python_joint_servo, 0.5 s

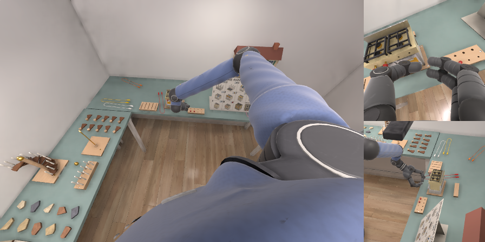R joints 78 43 -118 96 -57 -63 -67, 838 -440 112, 59 -50 -64, -77 -58 -26, 10, tips 0 -17 159, 15 16 160, -15 15 160. Torso joints 927. Base. Camera 124 -44 935, 53 -29 -80, -49 -87 0
arm.servo_j([1.357, 0.753, -2.053, 1.672, -0.995, -1.100, -1.176])
arm.gripper.move(0.010)
arm.move_thumb(0.000, -0.017, 0.159)
arm.move_index(0.015, 0.016, 0.160)
arm.move_middle(-0.015, 0.015, 0.160)
torso.move(0.927)
base.move(0.000, 0.000, 0.000)

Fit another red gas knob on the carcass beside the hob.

arm.servo_j([1.405, 0.888, -2.010, 1.645, -0.931, -0.659, -1.361])
arm.move_index(0.015, 0.015, 0.160)
